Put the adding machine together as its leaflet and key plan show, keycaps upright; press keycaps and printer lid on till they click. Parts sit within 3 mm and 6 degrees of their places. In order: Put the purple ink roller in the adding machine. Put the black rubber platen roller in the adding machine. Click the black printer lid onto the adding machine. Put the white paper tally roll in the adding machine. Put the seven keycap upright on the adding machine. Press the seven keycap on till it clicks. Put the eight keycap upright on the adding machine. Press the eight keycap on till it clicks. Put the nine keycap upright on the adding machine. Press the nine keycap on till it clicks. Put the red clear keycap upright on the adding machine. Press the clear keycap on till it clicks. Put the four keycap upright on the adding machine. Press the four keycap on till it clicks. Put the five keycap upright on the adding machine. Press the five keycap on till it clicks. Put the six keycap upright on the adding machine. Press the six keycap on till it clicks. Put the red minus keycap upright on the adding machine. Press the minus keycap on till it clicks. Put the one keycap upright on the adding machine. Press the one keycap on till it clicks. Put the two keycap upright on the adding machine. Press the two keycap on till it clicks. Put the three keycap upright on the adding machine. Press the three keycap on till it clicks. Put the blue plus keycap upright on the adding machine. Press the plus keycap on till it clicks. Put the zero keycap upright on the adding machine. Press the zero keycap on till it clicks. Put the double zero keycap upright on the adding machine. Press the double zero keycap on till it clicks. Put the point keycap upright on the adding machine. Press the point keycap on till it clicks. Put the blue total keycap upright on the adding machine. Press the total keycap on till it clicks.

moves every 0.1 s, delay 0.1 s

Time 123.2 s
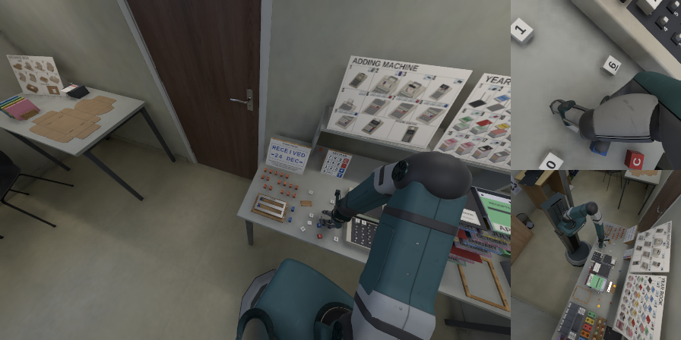C554 R579710323445580525573560467000t564545613i521547621m506538605e576566292

hold
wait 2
Rt497503500
hold
Rt497503500
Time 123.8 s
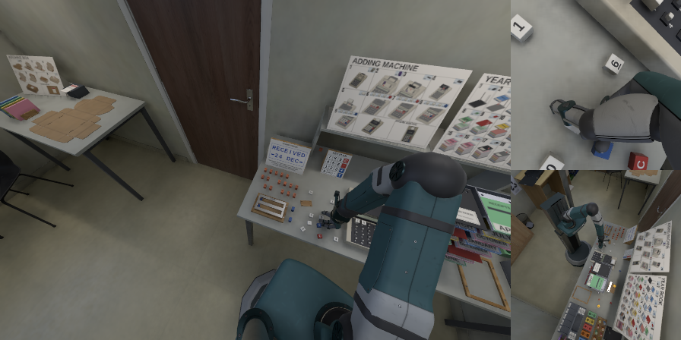C554 R579711322445580525573560467000t563546613i521547621m506538605e576567293

Rt497502500
Rt497502500
Rt497501501
Rt497501501
hold
Rt498500501
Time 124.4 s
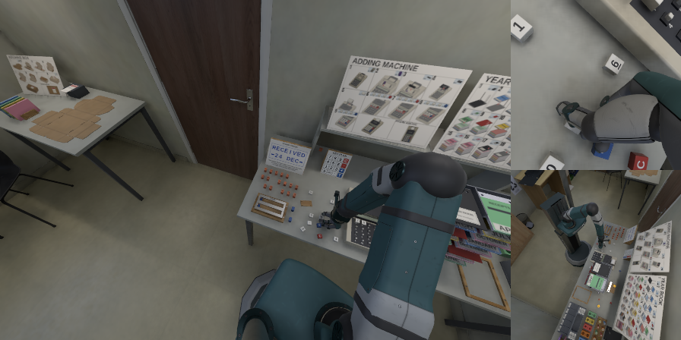C554 R579711322445580525573560467000t558549614i521547621m506538605e576567293

Rt498500501
Rt498500501
Rt498500501
Rt498500501
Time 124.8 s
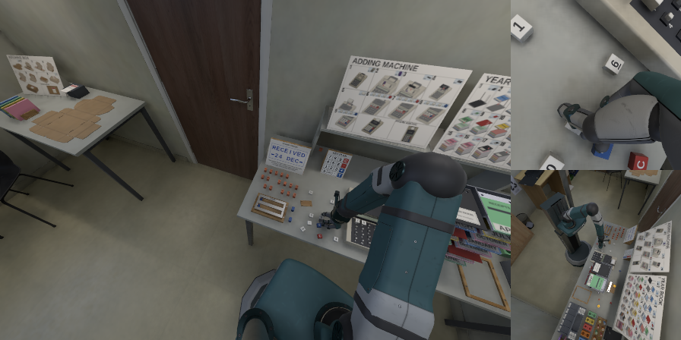C554 R579711322445580525573560467000t556549615i521547621m506538605e576567293

Rt497499501
Ri500501500
hold
hold
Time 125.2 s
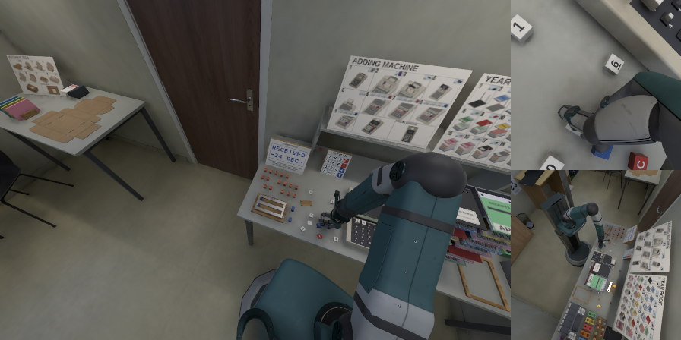C554 R579711322445580525573560467000t554548616i521547621m506538605e576567293

R501498500t499500500
R503489499
R509478497501500500500t500501500i500499500
R523469493503501499500
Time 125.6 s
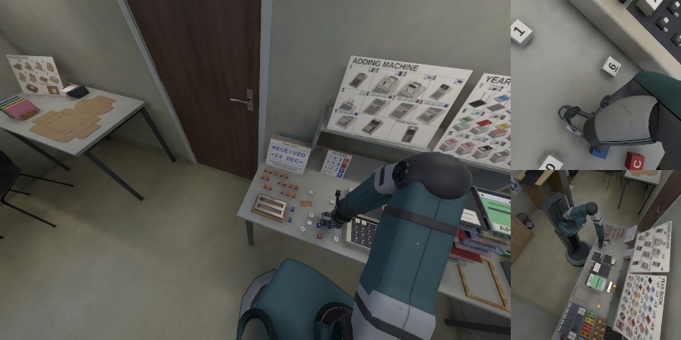C554 R581706322446580526573560467000t554548616i521548621m506538605e576563290

R537468489505503498500
R548473487505504497500
R553480486504504497500
R555486485503504497500
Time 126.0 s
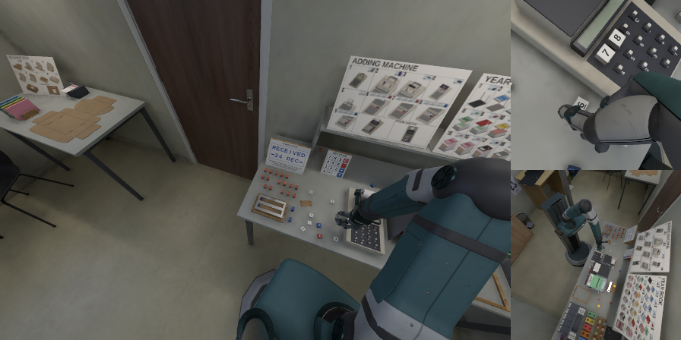C554 R599695317450580533574559467000t555548616i521547621m506538605e583555278

R556490484503503496500
R554495485503502495500
R551501486504501494500
R541508489504499493500
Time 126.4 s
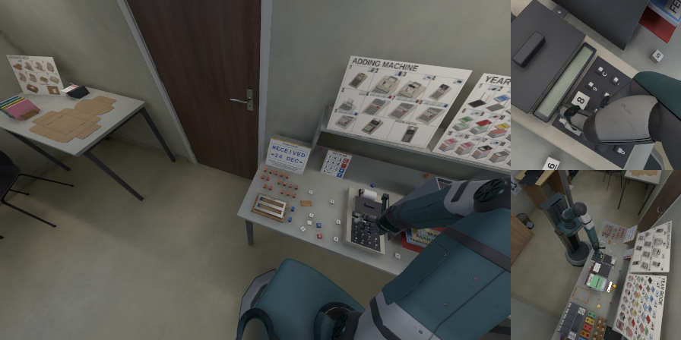C554 R621693311457582538576556468000t555548616i521547621m506538605e592555270

R531513491504497493500
R517514494503498495500
R507513497
R502508499501500499500
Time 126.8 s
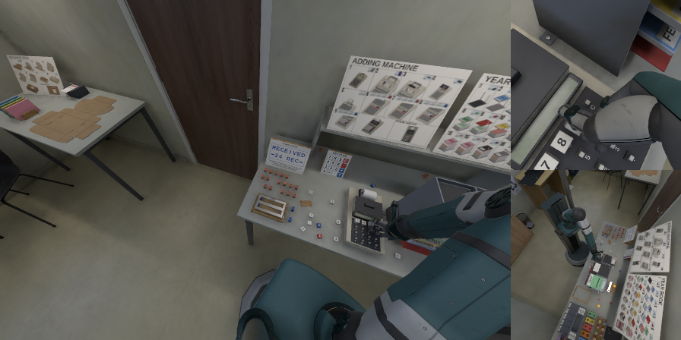C554 R629698309461583540581552472000t555548616i521547621m506538605e598559270

hold
hold
hold
R500500499500499499500
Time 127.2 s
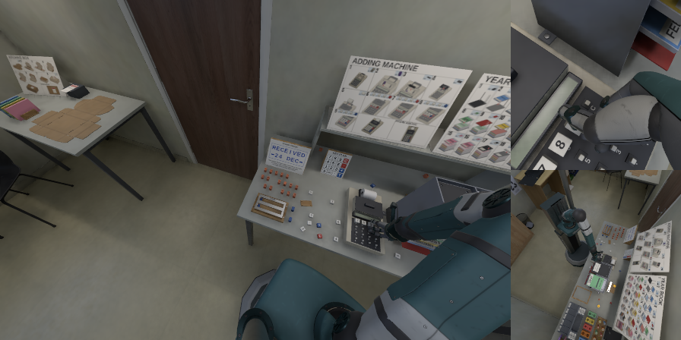C554 R629699309462583541581551472000t555548616i521547621m506538605e598560270

R500502499500498499500
hold
R500503500
hold
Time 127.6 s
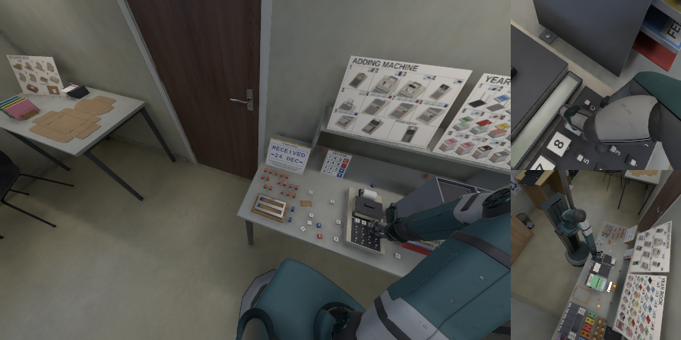C554 R629699309462583540582551473000t555548616i521547621m506538605e599560270

R501502501
hold
R501501501
R500501500
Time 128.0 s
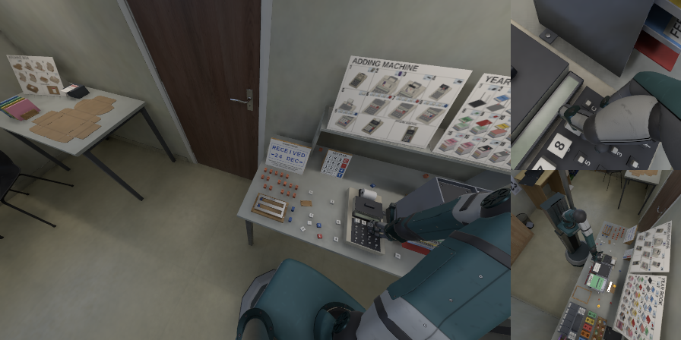C554 R630700309462583540582551473000t555548616i521546621m506538605e599561271

hold
hold
hold
Rt502496501i500501501
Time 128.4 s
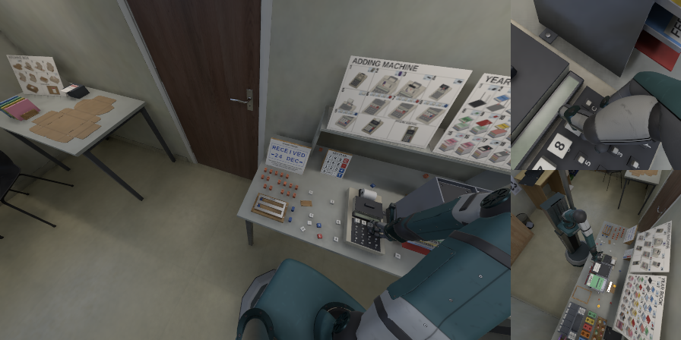C554 R630700309462583540582551473000t555548616i521546621m506538605e599561271

hold
Rt502496501i500501500
Rt501497501i500501500
Rt500499500
Ri499500500
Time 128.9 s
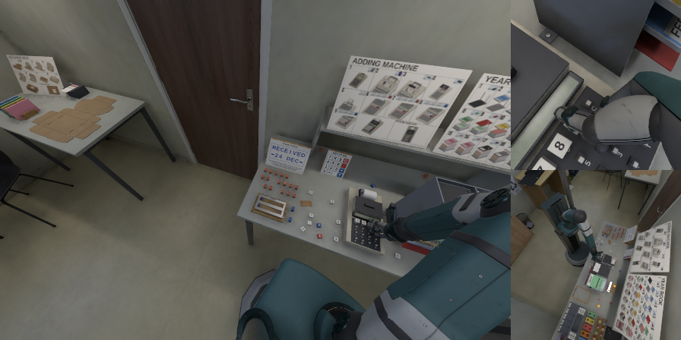C554 R630700309462583540582551473000t557544617i520548622m506538605e599561271

hold
Ri500499500
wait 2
R500491500501499499500t507501497
R500483501502499497500
R503482505504499495500t507501497
R505490510505499494500
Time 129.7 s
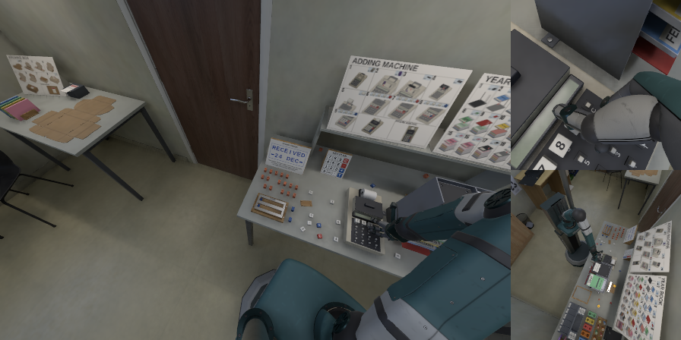C554 R630696309464583541584549475000t562545614i521547622m506538605e597558269

R505500510504500496500
R503507505502500498500
R501509501
R500508500
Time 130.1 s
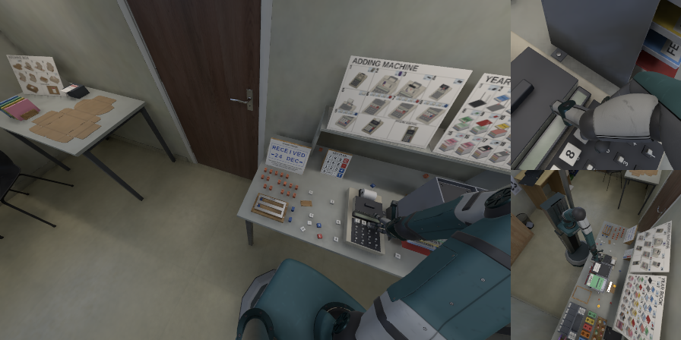C554 R632696312468583545586546478000t564545613i521547622m506538605e598559270

R500508500
R500508500i500503501
R500508500i500507502
R499508500i500513504
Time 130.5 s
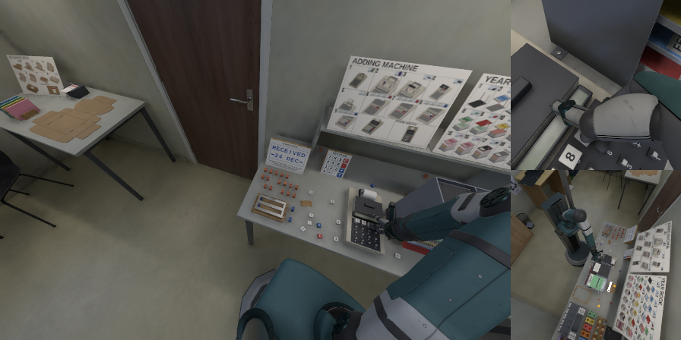C554 R632699313468583545586545478000t564545613i520541618m506538605e599561271

Ri500516506
Ri501519508
Rt499499500i502518508
Rt500498499i503518508
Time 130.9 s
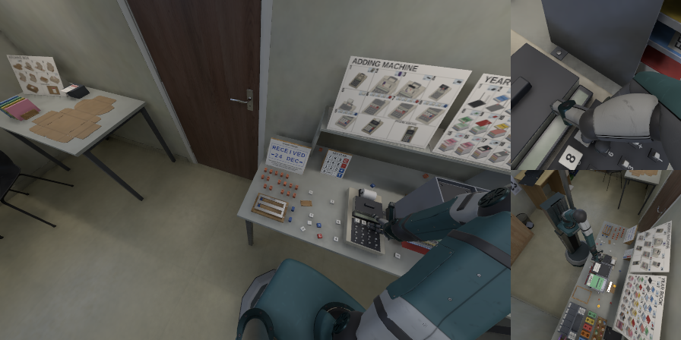C554 R633699313468583546587545478000t565545613i520542617m506538605e599561272

R498504499t500499500i504518508
R497495499499500501500i504518508
R494484499499500502500i504518508
R479481494497500505500t500501500i502516506
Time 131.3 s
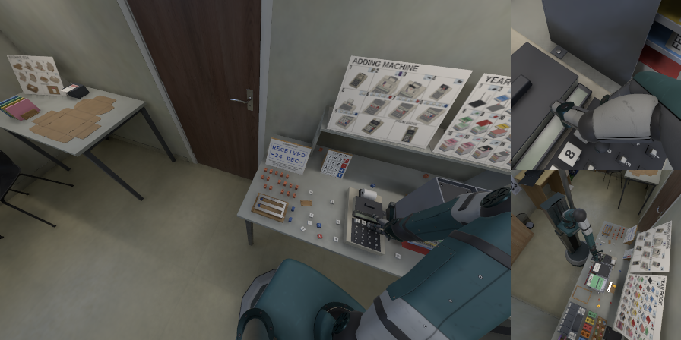C554 R631696312467583545586546478000t564544613i523555623m506538605e597558270

R461484488494499508500i498503502
R449492486492495509500i497491498
R447500487491491508500i498488496
R447506487491488508500i499490496
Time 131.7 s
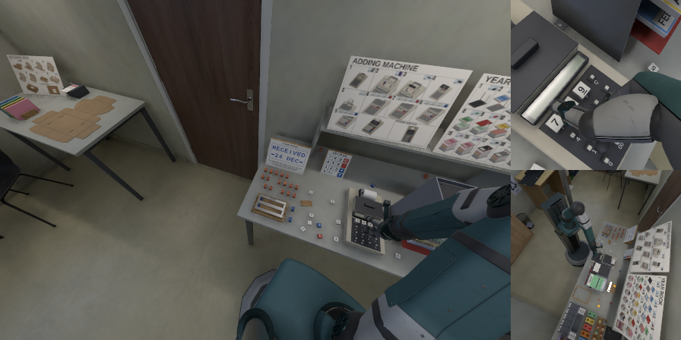C554 R615692307458583537582552477000t564545613i521555625m506538605e591552268

R448507487491487507500
R450508488492489507500i500498499
R455509490493491506500
R463509492494494504500i500499500
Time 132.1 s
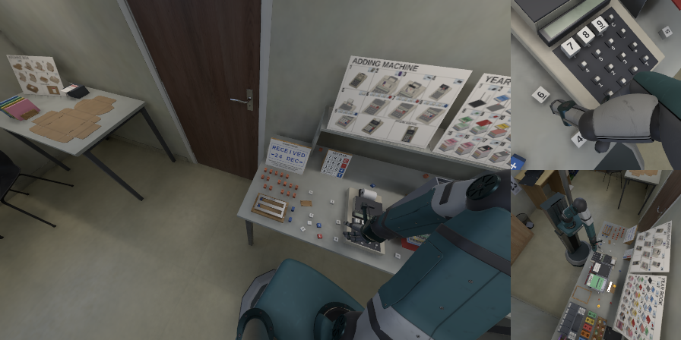C554 R594695302445581519580558484000t564545613i521548621m506538605e584551272

R471508493496496503500
R480506494497498502500
R487504496498498501500
R494502498
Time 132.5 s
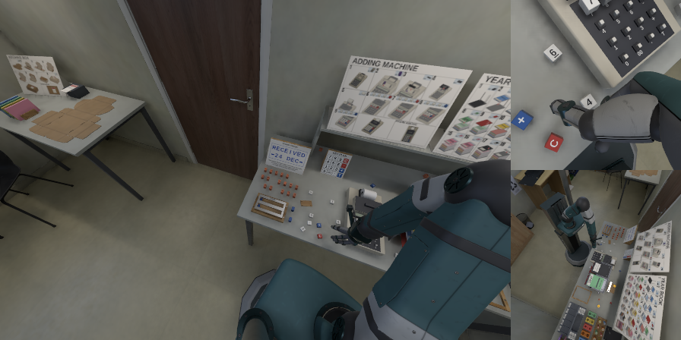C554 R583698299441580512579560485000t564545613i521547621m506538605e580552276

hold
hold
R490508501500497500500
R480516502500494500500
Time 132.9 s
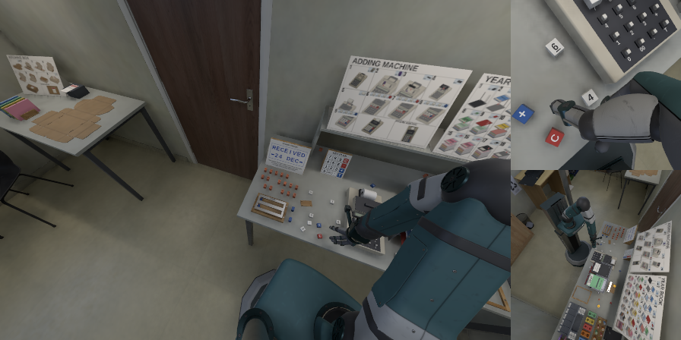C554 R582698299441580511579560486000t564545613i521547621m506538605e580553277

R478523502500493500500
R484525502500495500500
R492522500500497500500
R498516500
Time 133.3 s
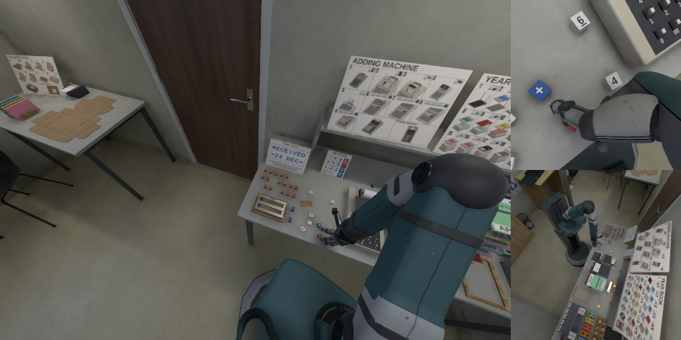C554 R574709299440580505579560492000t564545613i521547621m506538605e578561287

R500508500
hold
hold
Rt497504500
hold
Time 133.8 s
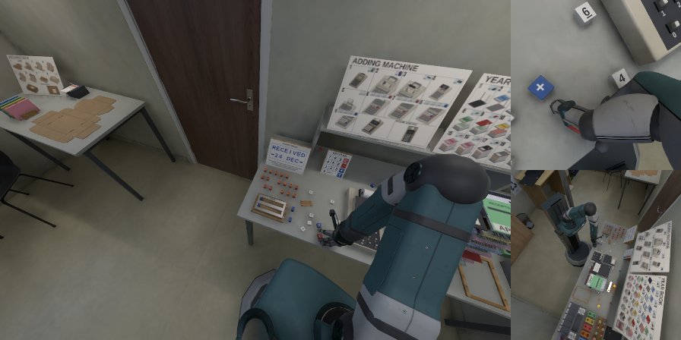C554 R574711299440580505580560493000t564545613i521547621m506538605e579563289

Rt497504500
Rt497502501
Rt497501501
Rt497500501
Rt497500501
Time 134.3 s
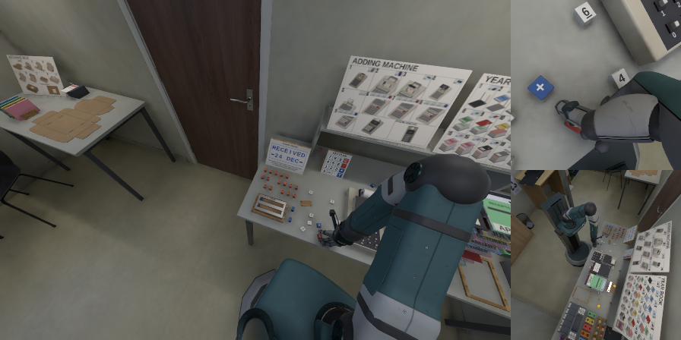C554 R574711299440580505580560493000t559549614i521547621m506538605e579563289

Rt497500501
hold
Rt498500501
Rt498500501
Rt498500501
Rt497499501
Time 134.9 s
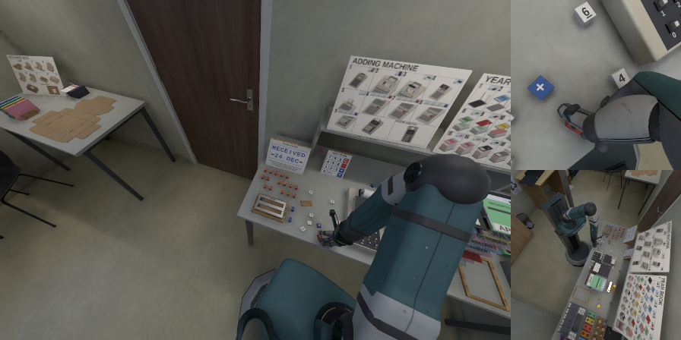C554 R574711299440580505580560493000t556549615i521547621m506538605e579563289

hold
hold
hold
Ri500501500
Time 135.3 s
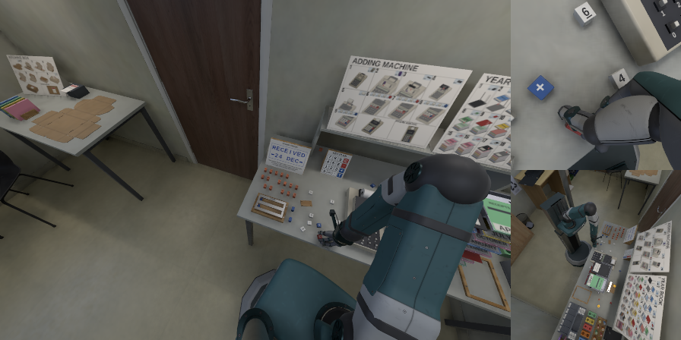C554 R574711299440580505580560493000t554548616i521547621m506538605e579563289

R501498500
R504490499501502500500t499501500
R511481499502504499500
R526475499503509498500
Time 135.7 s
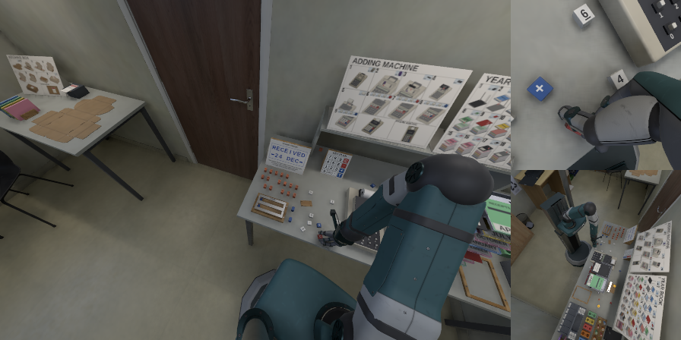C554 R575708299440580507580560492000t554548616i521548621m506538605e579560285

R540474499504513498500
R549477502505514497500
R552481506505513496500
R554485509504511497500
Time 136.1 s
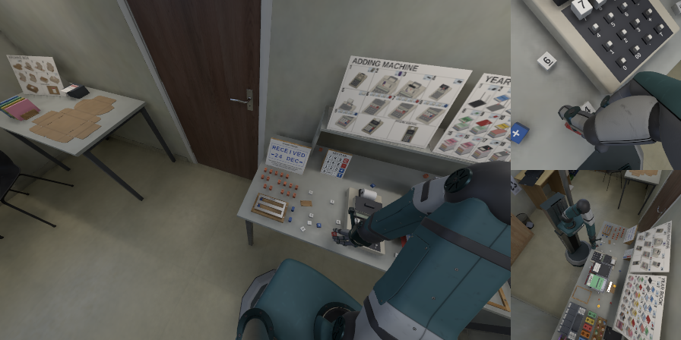C554 R589699300445581520580558483000t554548616i521548621m506538605e583554276

R555488510503509497500
R556490510503507496500
R556492510504506496500
R554496508504505495500
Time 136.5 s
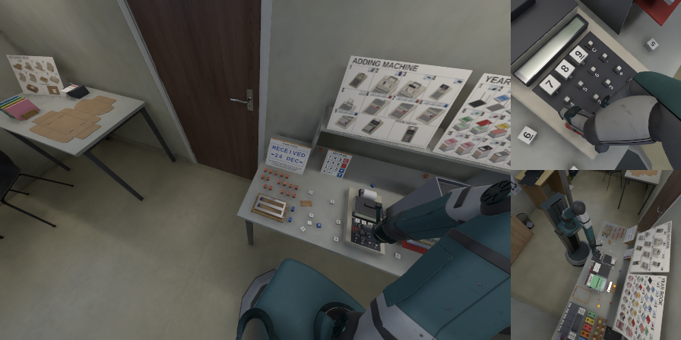C554 R614693304453582532579555474000t554548616i521548621m506538605e592553268

R550501506504505495500
R540507502503504495500
R530512499503503496500
R517514498502502497500
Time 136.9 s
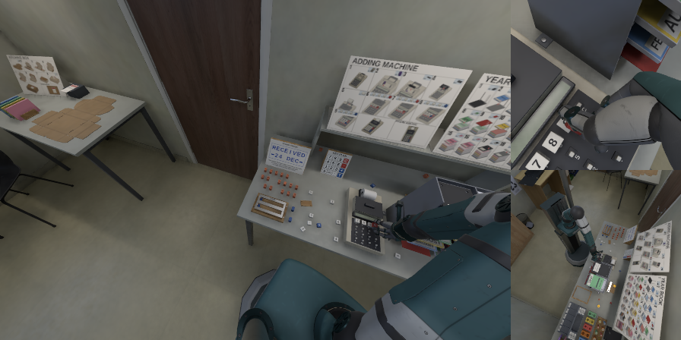C554 R632694307460583538581552472000t554548616i521548621m506538605e597557267

R506512499
R501507499
hold
hold
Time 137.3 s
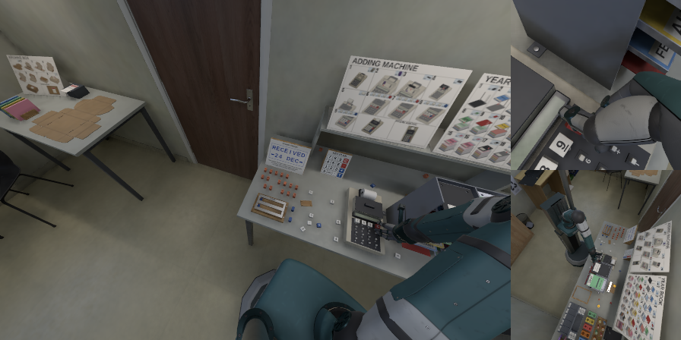C554 R636699306463584540582550471000t554548616i521548621m506538605e601561268

hold
R499501500
R498502500
R498502500
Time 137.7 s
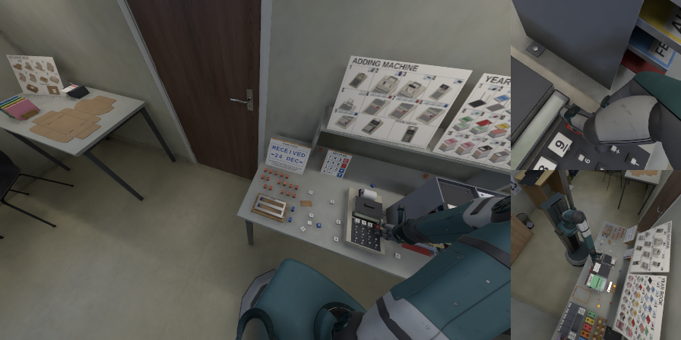C554 R636699306463584540582550471000t554548616i521548621m506538605e601561268

R499502500
R500502500
R501502500
R501501501
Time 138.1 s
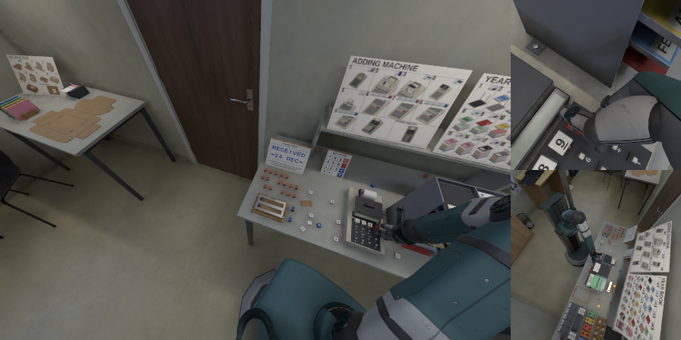C554 R636700306463584540582550471000t554548616i521548621m506538605e602562268

R501501501
R500501500
hold
hold
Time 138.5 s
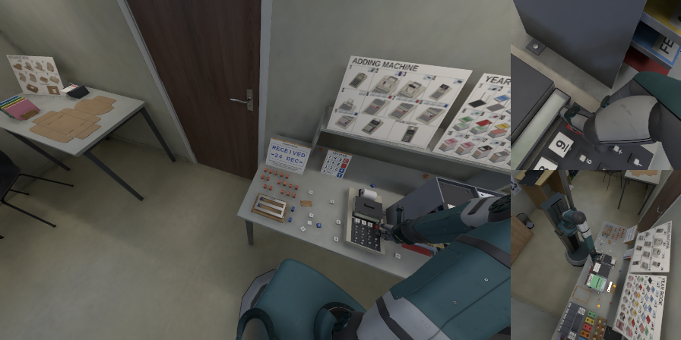C554 R636700307463584540582550471000t554548616i521548621m506538605e602562269

hold
Rt502496501i500499500
hold
Rt502496501
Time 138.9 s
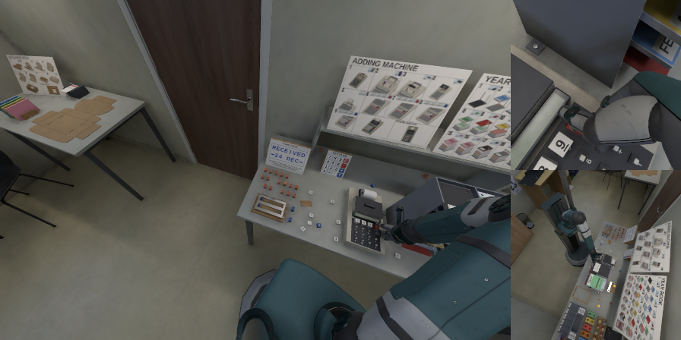C554 R636700306463584540582550471000t555547616i521548621m506538605e602562269

Rt502496501
Rt501497501
Rt501499500
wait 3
R500491500501500499500t507502496
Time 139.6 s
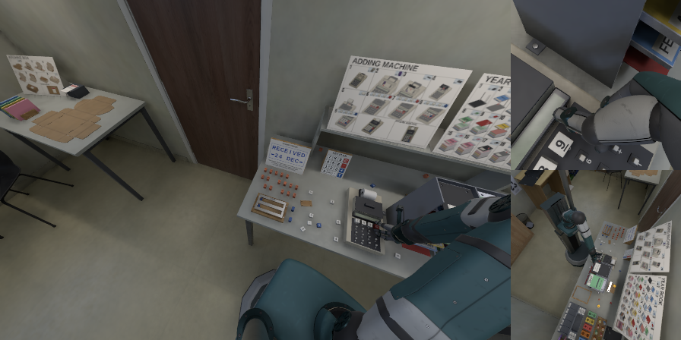C554 R636700306463584540582550471000t557543617i521547621m506538605e602562269

R501483501502500497500
R504483506504500495500
R506490510505499494500
R506500509504499495500
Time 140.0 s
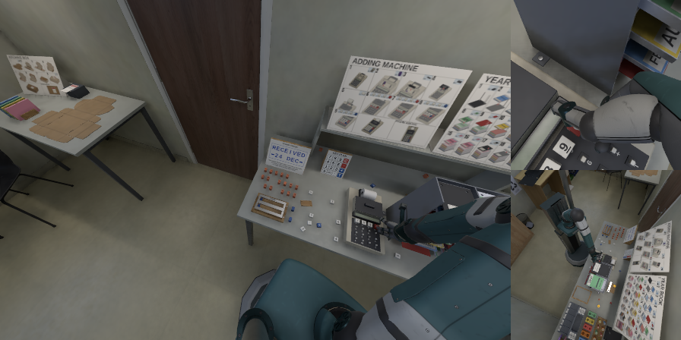C554 R637695308467584543584547473000t564545613i521547621m506538605e600558267

R504506505
R501509502
R500509501
R500508500
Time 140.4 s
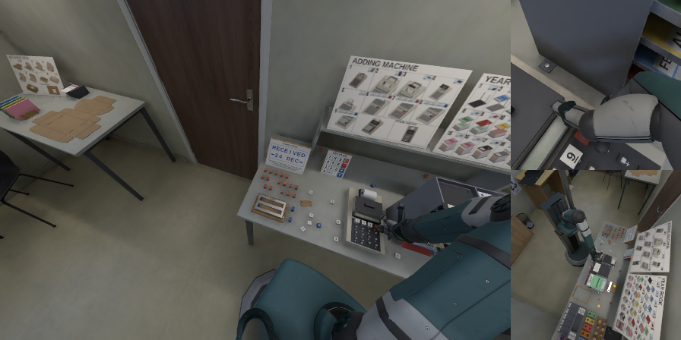C554 R638697310469584545586545475000t564545613i521546621m506538605e601561269

R500508499i500502501
R499508499i500506503
R499508500i500511505
Ri500518507
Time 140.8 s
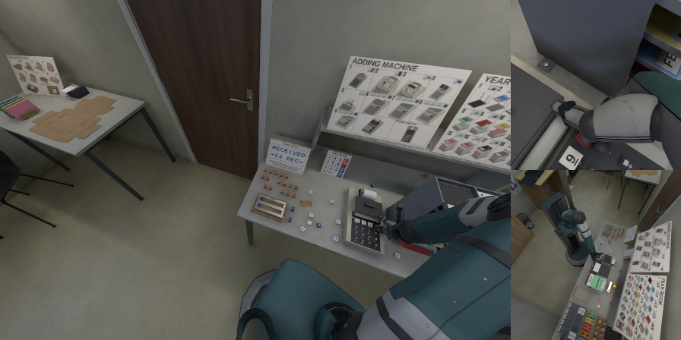C554 R639699310470584546586545475000t564545613i520541618m506538605e601562269

R498506500i501519508
Rt501499500i502519508
Ri503519508
R498505500i504518508
R498499500
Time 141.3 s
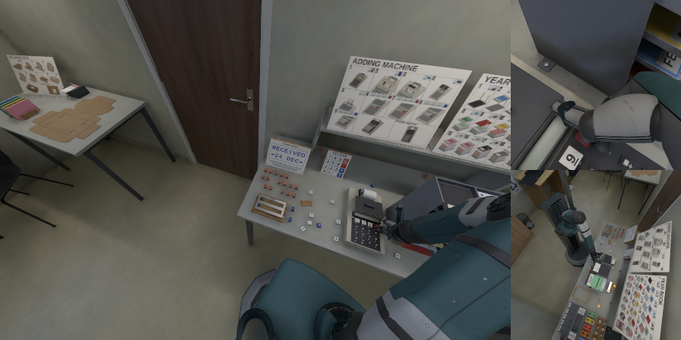C554 R639699310470584546586545475000t564545613i520541618m506538605e602562270

R498491500i504519508
R496485498500502502500t499500500i502519507
R489483494500503503500i499516505
R474484488498505506500i497500500
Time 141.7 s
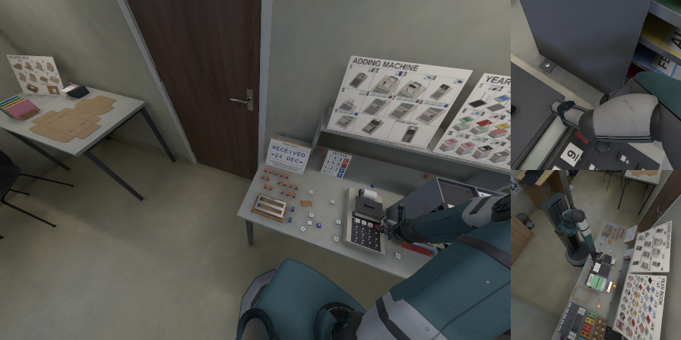C554 R637694309469583546585546474000t564544613i523560626m506538605e598557267

R460487482495505509500i498489496
R450494479492504512500i499486495
R446500478491502513500i500490496
R446507479490502512500i500495498
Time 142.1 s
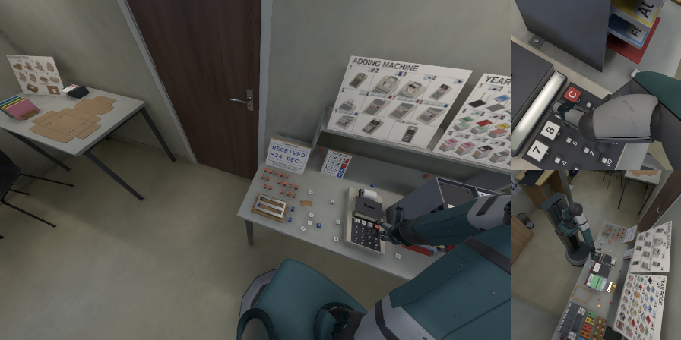C554 R623690303463582543578553466000t564544613i521553623m506538605e592551265

R450511480491503511500
R459515483493504508500
R470516486495505505500
R480514490497504503500
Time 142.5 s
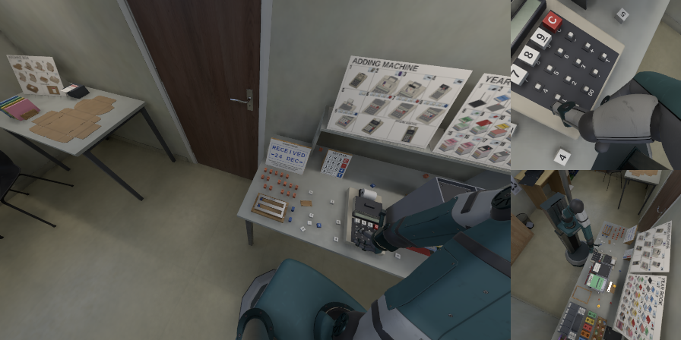C554 R601695294452580536567560456000t564544613i521548621m506538605e588551269

R488509494
R494505497499501501500
hold
R500500500
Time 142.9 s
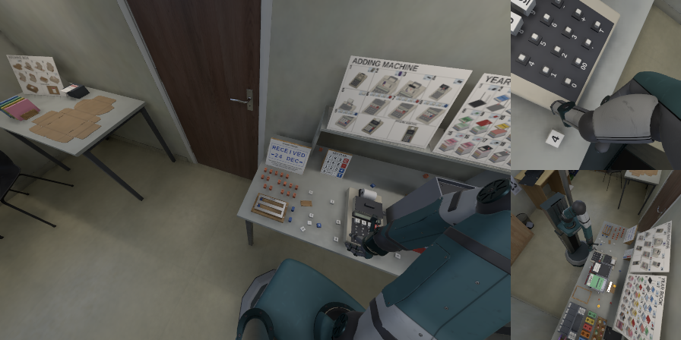C554 R596698292452580536564560452000t564544613i521548621m506538605e588553271

hold
R498501501
R491507506501497499500
R483515510501493499500
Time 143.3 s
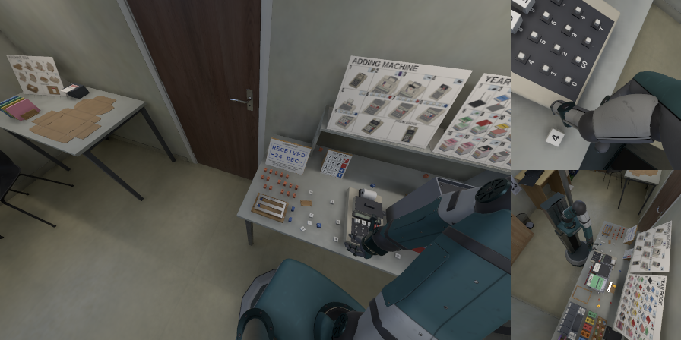C554 R595699293452580536565560453000t564544613i521548621m506538605e588553272

R482522510500493500500
R487525508499494501500
R494522504
R498516501500499500500
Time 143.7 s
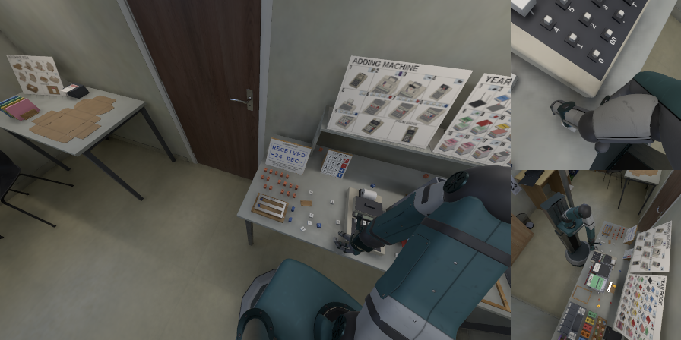C554 R589708296448580531568560459000t564544613i521548621m506538605e589561281

R500508500
R500503500
hold
hold
